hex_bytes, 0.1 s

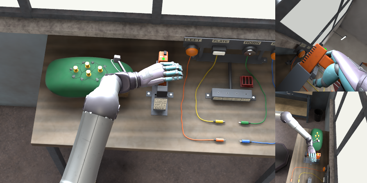R 135 1511 780, 70 70 17, 67 -72 21, 72, tips 15 3 125, 21 93 126, 4 88 125, -13 88 121, -27 91 108. Camera 1649, 1 90 43, 100 -1 0

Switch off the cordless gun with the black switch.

80080080080080080043A80080080080080080080080080080180C802800800800
